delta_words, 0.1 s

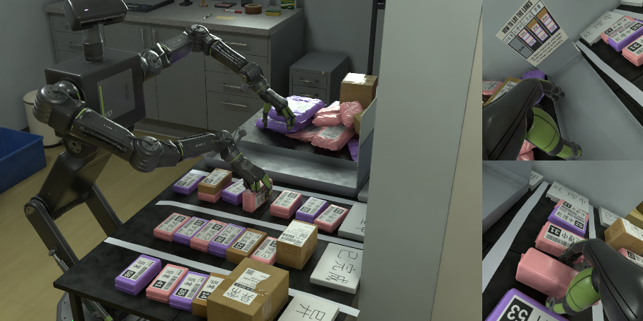R 40 1020 1795, 14 98 16, 84 -3 -55, 64, tips 15 8 125, 24 86 126, 6 87 125, -10 40 66, -21 39 60. L 122 890 2062, 7 100 -3, -89 8 44, 85, tips 15 3 124, 24 -96 125, 6 -97 125, -10 -40 66, -22 -39 59. Base. Camera 1073, -1 45 89, 100 2 0

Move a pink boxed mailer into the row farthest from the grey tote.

R right 0 tipaway 0 close 9t500504500i500496500m500495500r500500500l501499500 L right 0 close 1t500500500i500499500m500500500r500500500l500500499 B500500500
